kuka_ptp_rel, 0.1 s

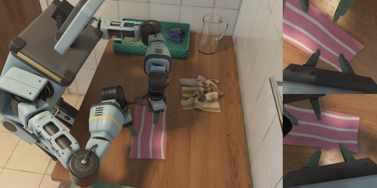R joints 108 35 -81 133 -121 97 63, 430 -100 56, 35 6 -93, 49 -86 13, 60. L joints 125 12 -95 90 94 -84 -71, 498 -7 56, -5 -2 -100, -53 85 0, 60. Torso joints 299. Base. Camera 660 -848 1021, -18 69 -70, 97 25 0

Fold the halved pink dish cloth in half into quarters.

R: PTP_REL {A1 -0.50, A2 -2.25, A3 0.20, A4 -0.84, A5 -1.28, A6 1.13, A7 6.67}
L: PTP_REL {A1 -0.66, A2 -2.70, A3 0.77, A4 -5.56, A5 1.08, A6 -1.29, A7 -9.07}
SET_torso({t1 -1.4})
